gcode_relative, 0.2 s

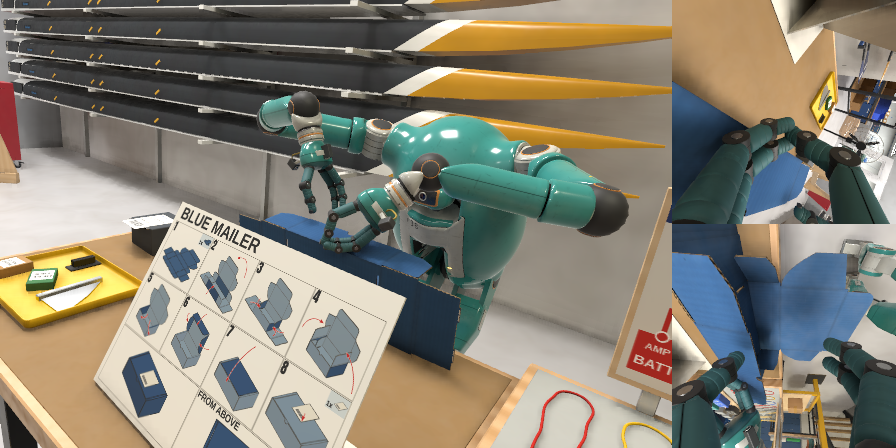R 462 -112 200, 5 43 -90, -99 -6 -8, 87, tips 0 -53 145, 12 51 147, -12 51 146. L 595 12 173, 48 -57 -67, 51 -44 74, 0, tips 0 9 145, 12 3 144, -12 5 143. Base. Camera 1250 510 465, -77 -57 -29, -62 78 10

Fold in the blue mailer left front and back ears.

T1 G91 G1 X3.9 Y-22.4 Z-5.2 A-0.5 B-12.2 C6.1 S88.5
T2 M100 (middle) 0.0 -1.2 0.4
